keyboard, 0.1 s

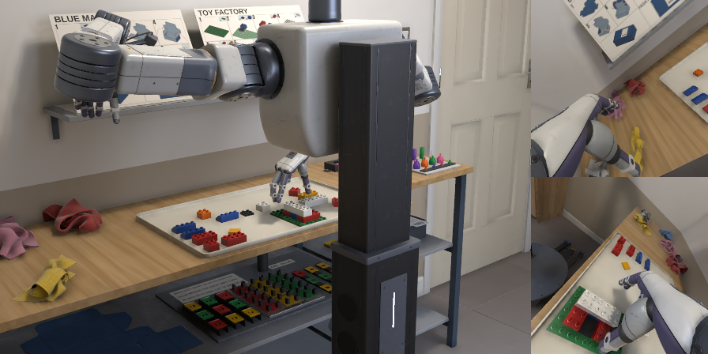R 66 576 1863, 0 100 0, -81 0 -58, 96, tips 15 -12 123, 24 105 124, 7 106 125, -10 40 66, -21 39 60. L -375 261 1497, 0 100 0, 59 0 -81, 96, tips 15 12 123, 21 -106 124, 4 -106 125, -13 -107 122, -28 -104 102. Base. Camera 658, -1 27 96, 100 3 0

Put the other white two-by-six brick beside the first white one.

R> d9 w18
